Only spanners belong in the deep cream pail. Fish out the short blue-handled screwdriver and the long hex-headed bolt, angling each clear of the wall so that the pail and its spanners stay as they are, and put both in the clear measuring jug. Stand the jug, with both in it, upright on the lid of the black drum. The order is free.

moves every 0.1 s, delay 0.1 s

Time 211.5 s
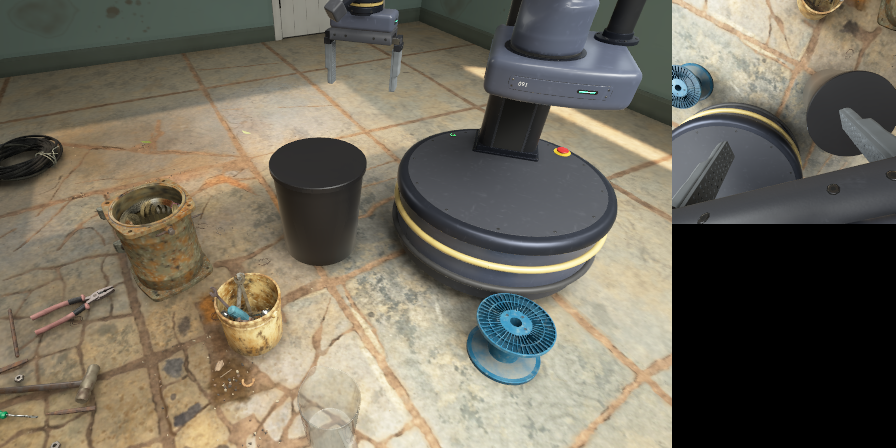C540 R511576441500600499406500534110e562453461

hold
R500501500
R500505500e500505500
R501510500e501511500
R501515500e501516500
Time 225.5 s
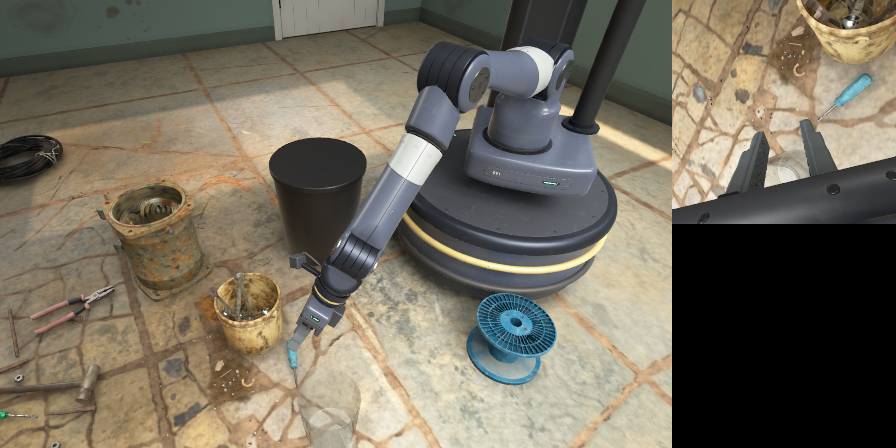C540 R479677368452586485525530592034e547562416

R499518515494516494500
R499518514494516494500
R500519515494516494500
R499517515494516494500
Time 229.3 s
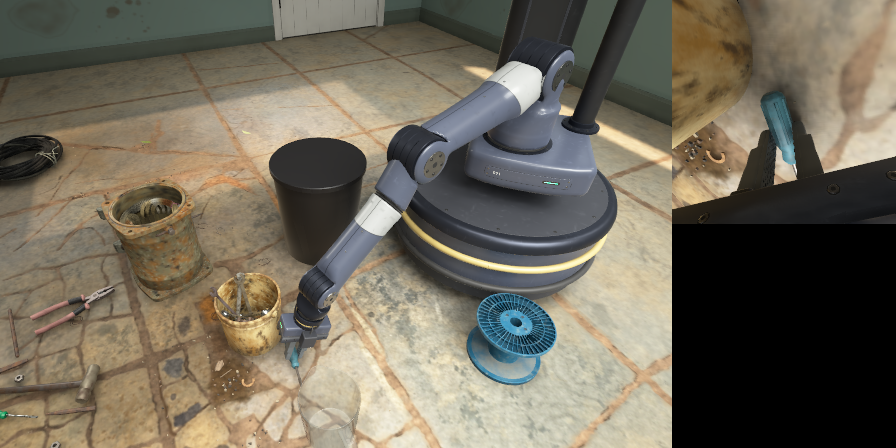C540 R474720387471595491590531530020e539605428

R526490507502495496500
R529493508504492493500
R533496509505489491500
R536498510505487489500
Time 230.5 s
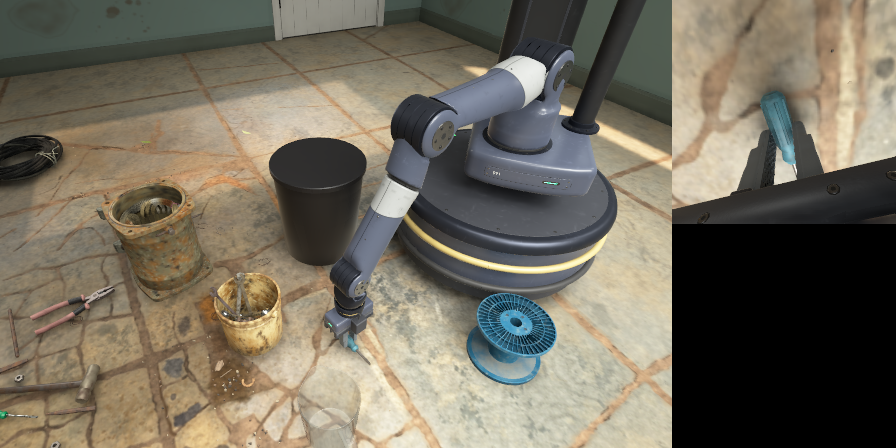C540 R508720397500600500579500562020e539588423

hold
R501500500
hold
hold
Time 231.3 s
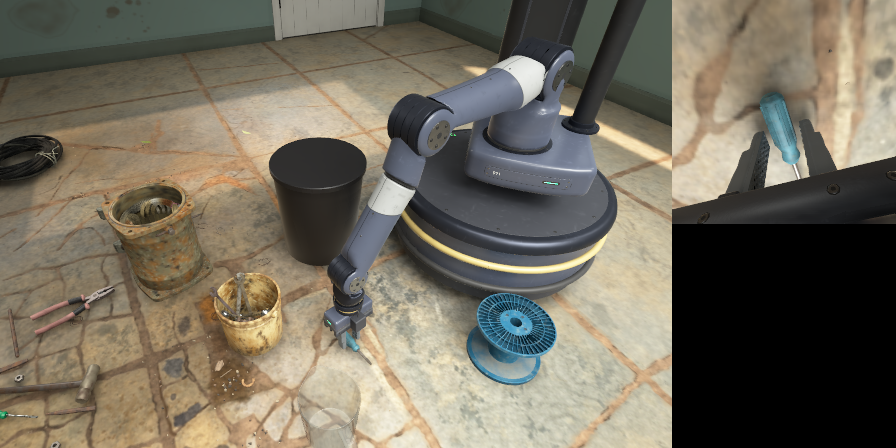C540 R508721397505600494579500562034e538588425

R499499502488500490500
R499500502487500490500
R499500502486500490500
R498500502486500490500
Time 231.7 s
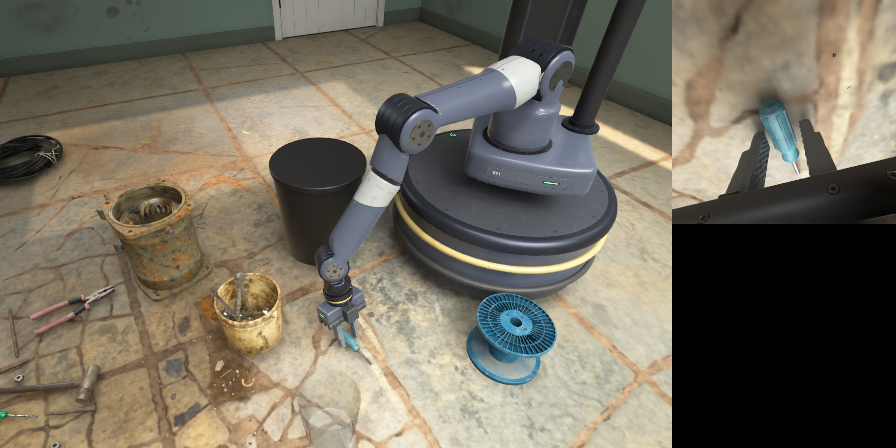C540 R507721398519595476579500562034e533591433

R498500503486500489500
R498499503486500489500
R498499502487500490500
R499500502489500492500
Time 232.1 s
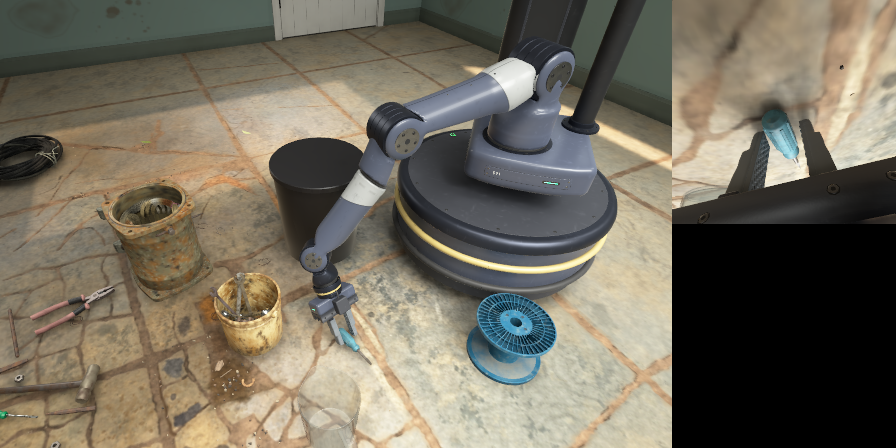C540 R506721399534584458578500562034e530600442

R499500502492500494500
R499499501494500496500
R500499500497500498500
hold
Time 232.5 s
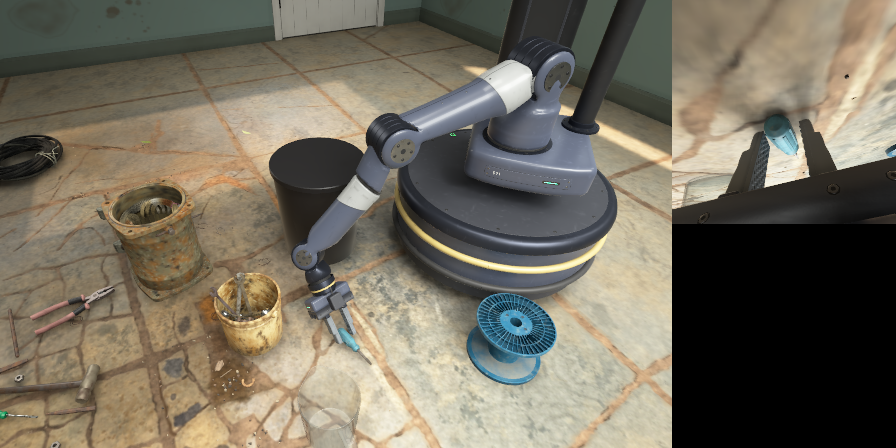C540 R506721399540576449578500562034e530609448

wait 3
R500500500
hold
R500500500
hold
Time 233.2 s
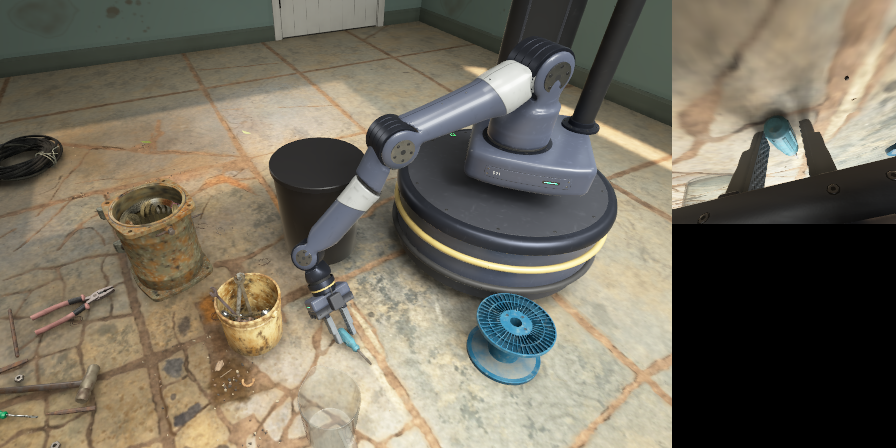C540 R506721399540576449578500562034e530609448

hold
R500499500500500500467
hold
hold
hold
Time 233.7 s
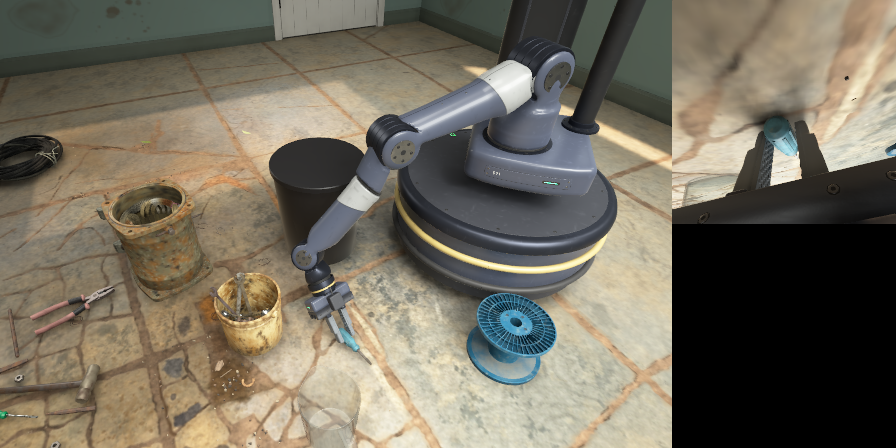C540 R506721399541576449578500562021e530610448

hold
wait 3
R499489500500498502500
R499478501501495505500
R499470500502494507500
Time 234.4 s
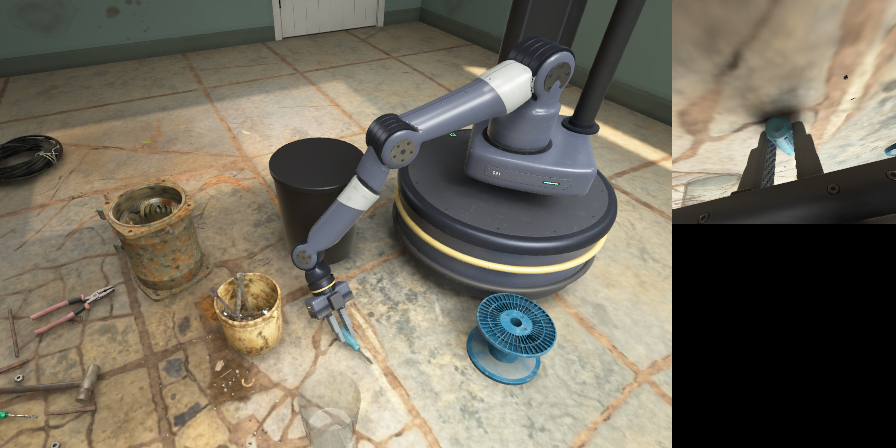C540 R506720399540576449578501563020e529607448

R500468499502493507500
R499467497502491508500
R499468495503490510500
R498468491503489512500
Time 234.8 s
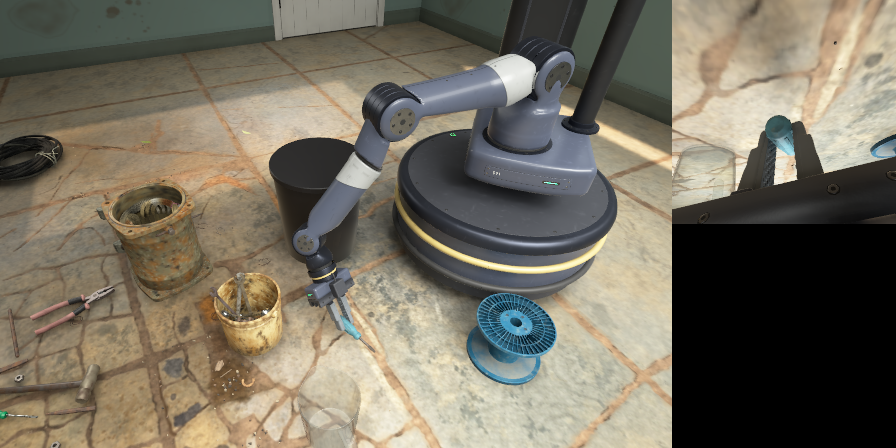C540 R505707399536582455570508571020e527588444

R497466488503488513500
R497465487504487513500
R496465486504487513500
R496466486504488512500
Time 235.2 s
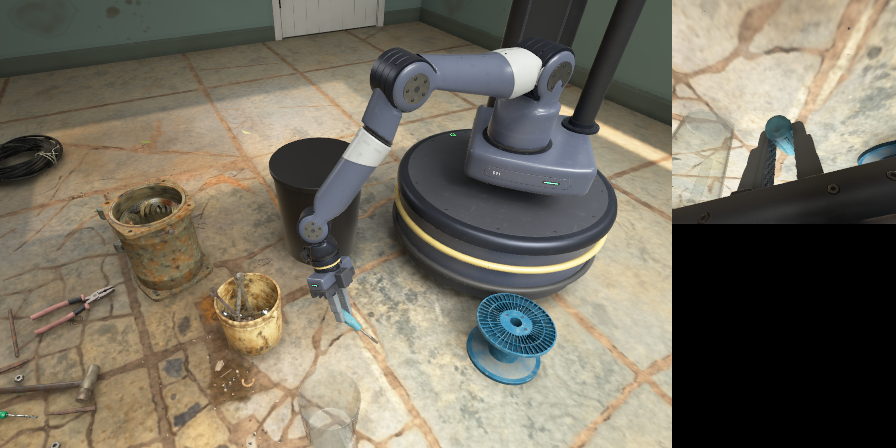C540 R504692394527590465554516583020e531570437

R496465486503488513500
R496467485503487513500
R496468483504487513500
R496471481504488513500
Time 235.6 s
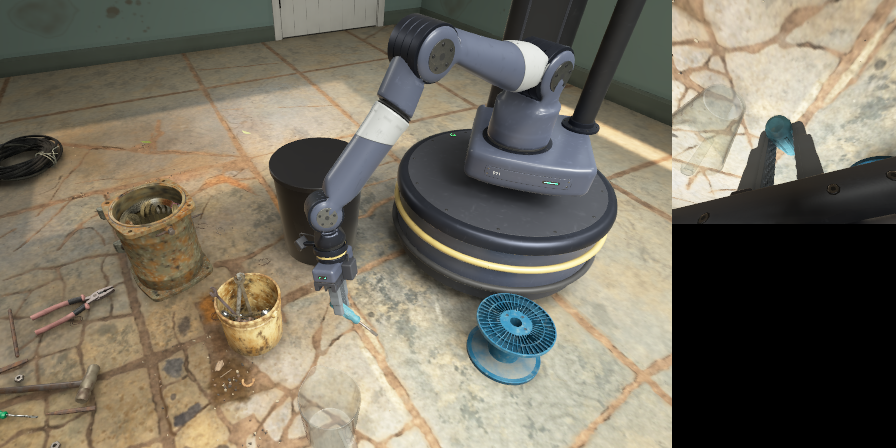C540 R502678388514595474534520592020e537555432

R495474478503488513500
R494479475503487513500
R494482472503487514500
R494486470503488514500
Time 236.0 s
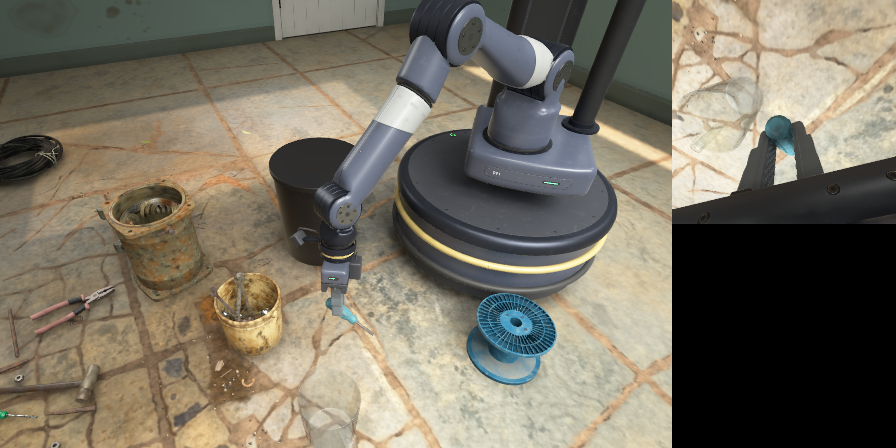C540 R500667378499598480511520597020e545547426

R494487467503488514500
R494489465504487513500
R493490464504487513500
R493490465503488513500
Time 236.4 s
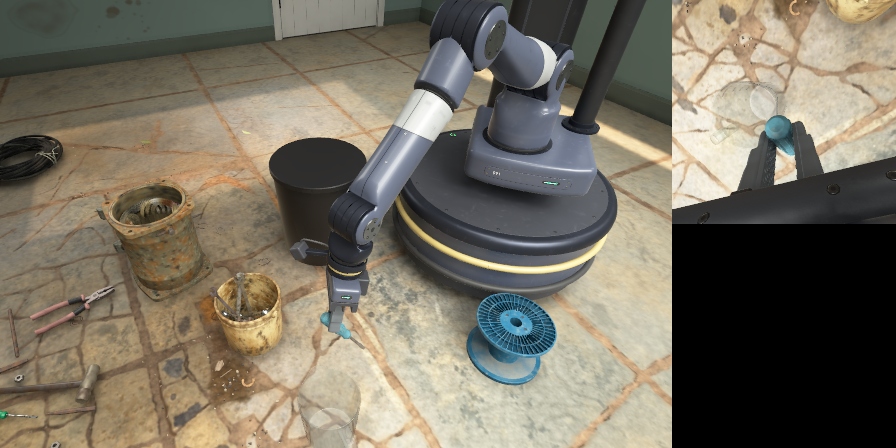C540 R498662364483597484489514598020e551547419

R494489466503488514500
R495490467503488513500
R495491469502489512500
R496493477502492509500
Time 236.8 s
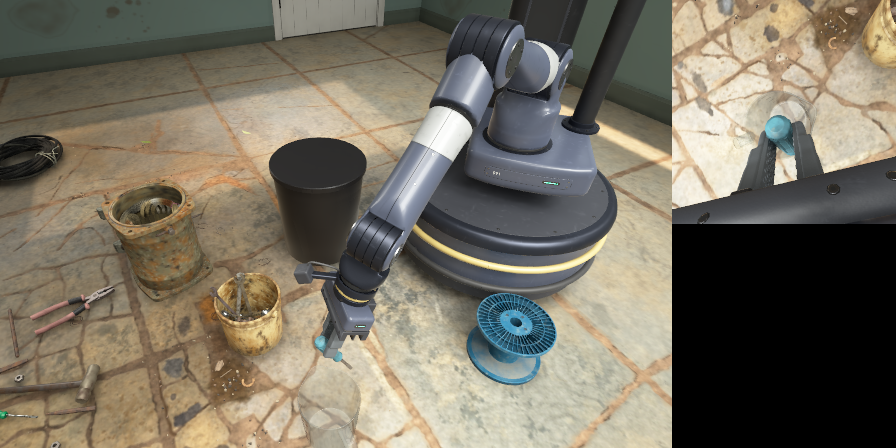C540 R495658349467593484469505595020e557552411

R497495486501495505500
R499497493
R500499499500499501500
R500499500
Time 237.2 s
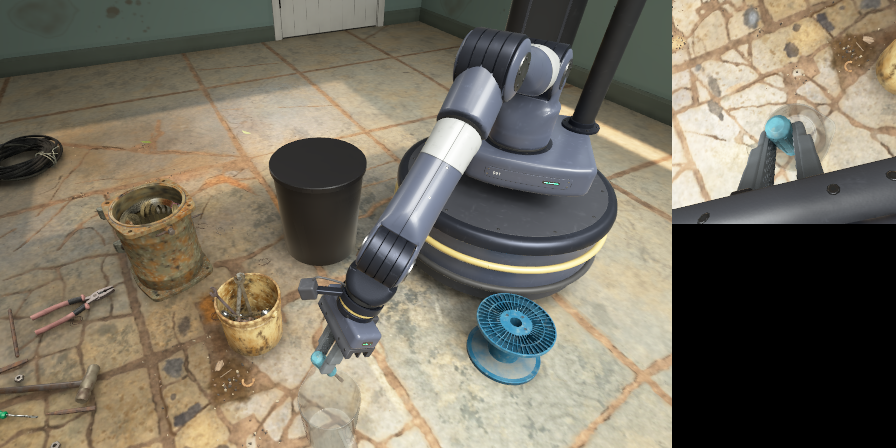C540 R494656342460590483461500592020e558555409

hold
R500501501
R501511501
R501523501
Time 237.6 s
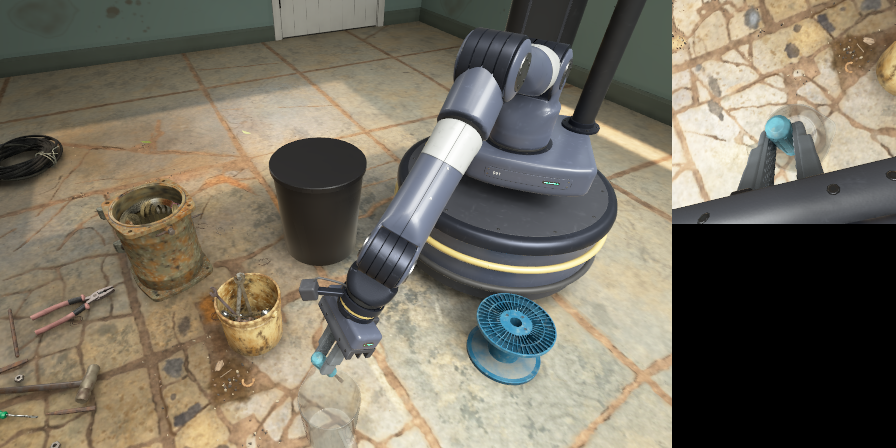C540 R494656342460590483461500592020e559555409

R501535501
R501543501
R501547500
R500546500
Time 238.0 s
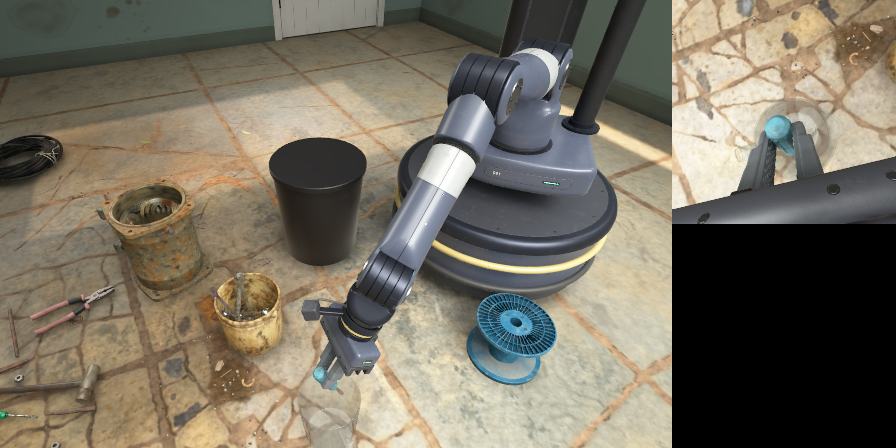C540 R494671342460590483461500592020e557566407

R500544500
R500538500
R501529500
R500520500
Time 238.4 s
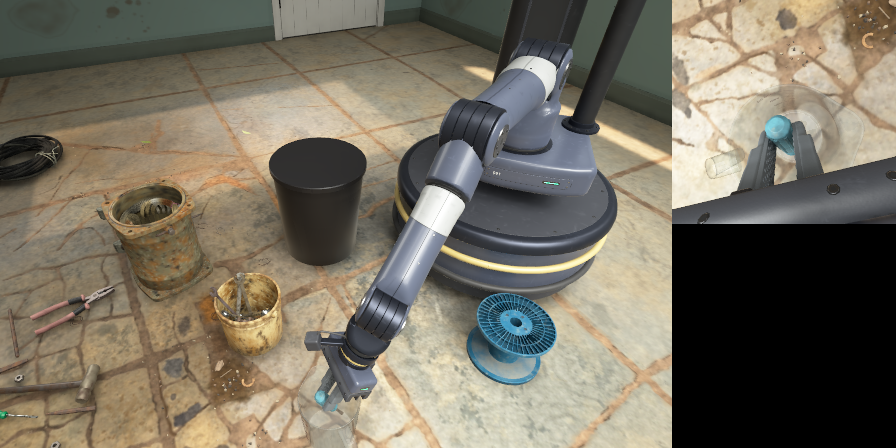C540 R494690342460590483461500592020e556584406

R500515500
R500512501
R500507500
R500504500500500500513
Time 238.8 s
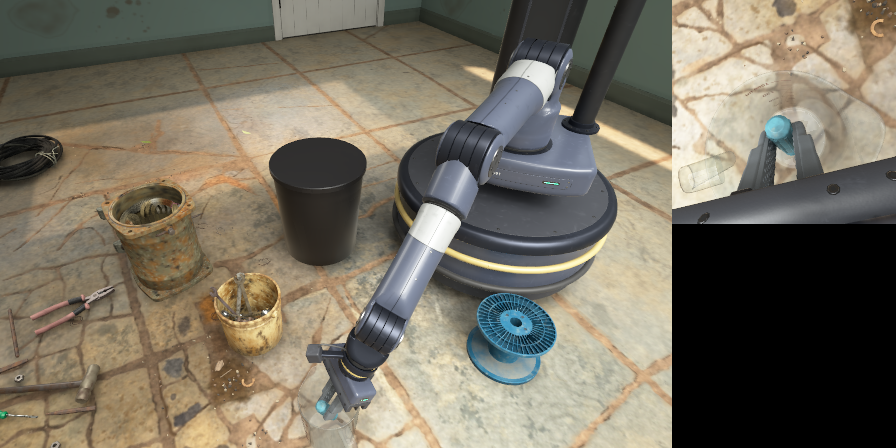C540 R495698342460590483461500592020e557592406

hold
hold
hold
hold
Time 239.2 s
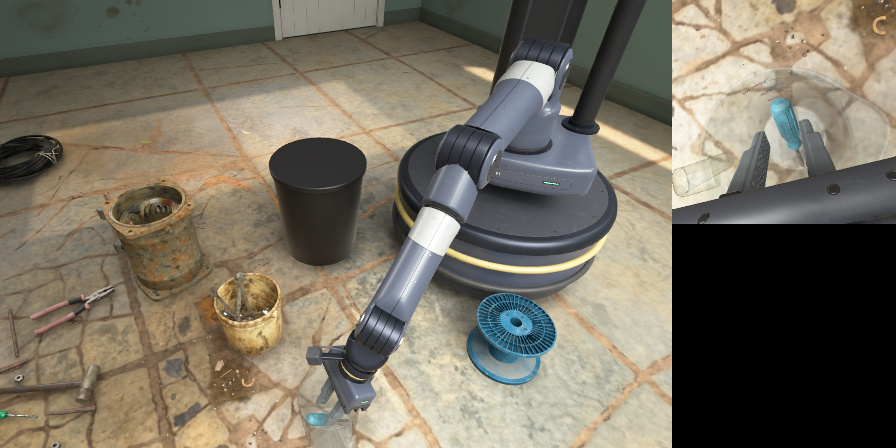C540 R495699342460590483461500592033e557594406

hold
R502488501
R505475502
R508461503
R509456506
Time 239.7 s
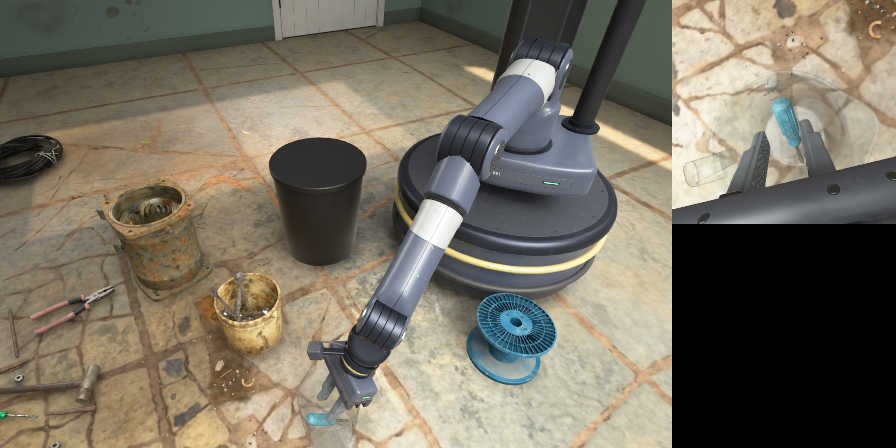C540 R495694343460590483461500592033e557587405

R503454514500498500500
R495462524500495500500
R484477534500492500500
R475492540500490500500
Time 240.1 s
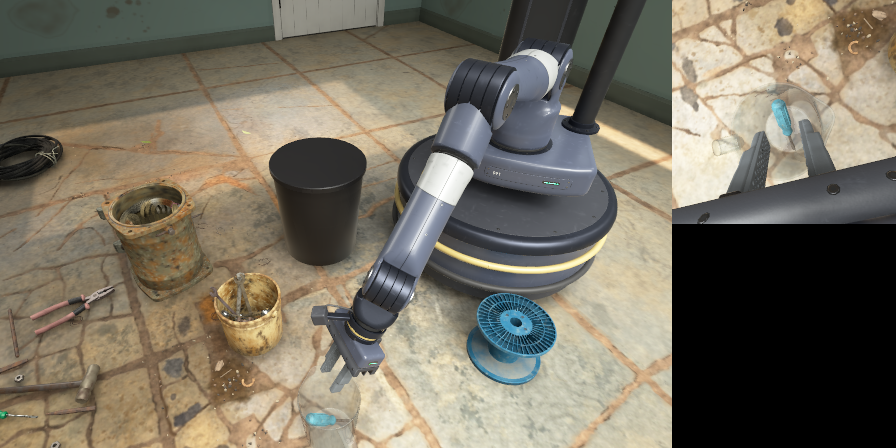C540 R496676349460590481457500590033e556564408

R471499543500489500500
R471499543499489500500
R471499545499489500500
R471499544500489500500
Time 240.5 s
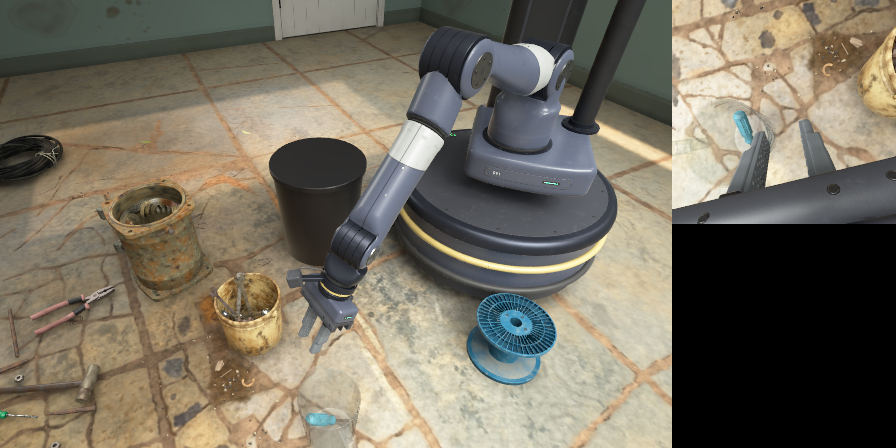C540 R485674366463589474444501583033e546557419

R471499543500489500500
R471499544500489500500
R471499543500489501500
R471499544500488501500
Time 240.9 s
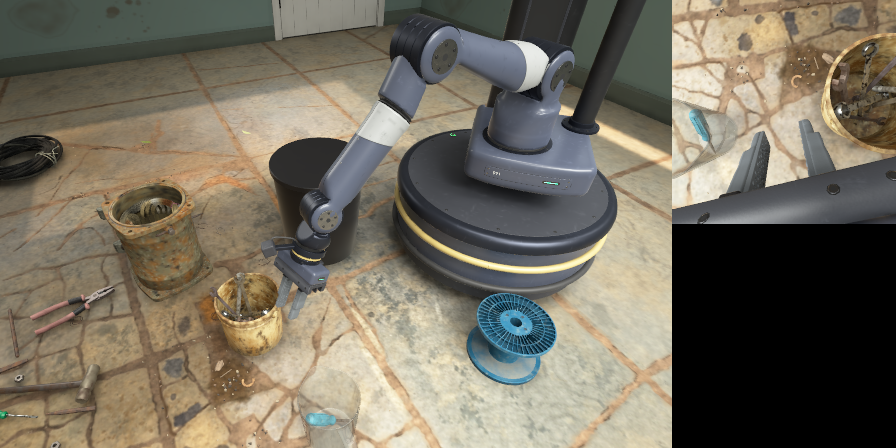C540 R472674385468589468431501573033e536556433

R471499544500488501500
R471499543499489501500
R472499544499489500500
R472499544500489500500
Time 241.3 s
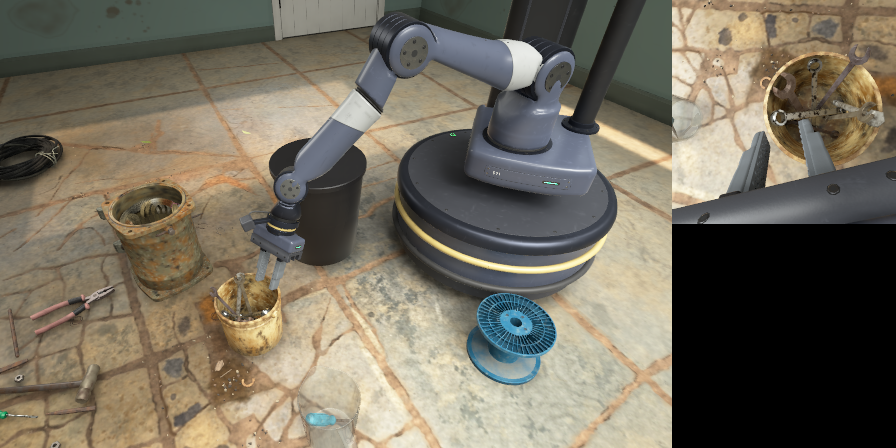C540 R459674404473588462420501560033e528559448

R474499540500490500500
R476499536500492501500
R483499526500494501500
R490499516500496500500
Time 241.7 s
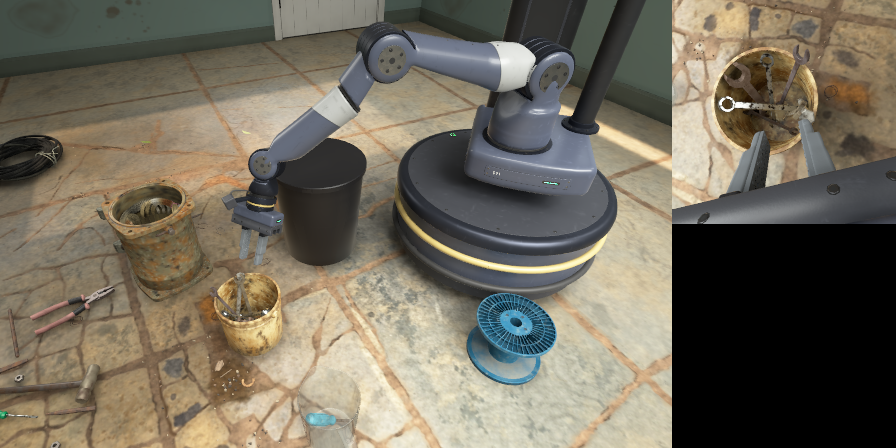C540 R447674422478588458412501547033e523567461

R495499508
hold
hold
hold
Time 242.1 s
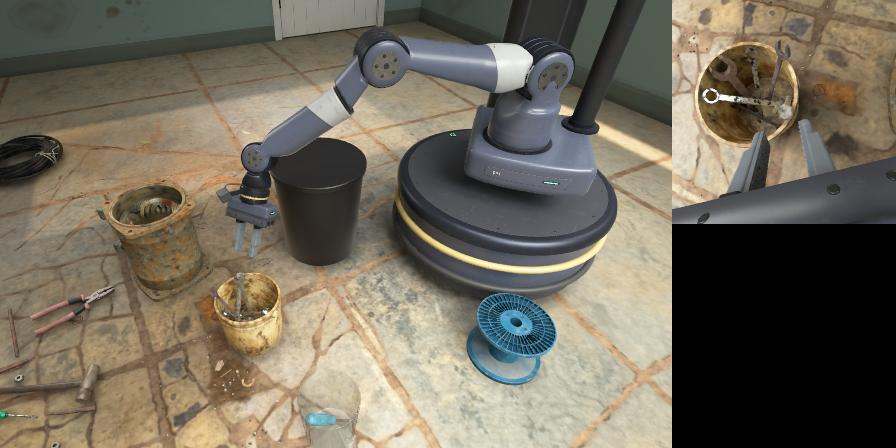C540 R444674426480588457410501544033e522570464

hold
hold
R501498499
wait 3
R498506498502498501500
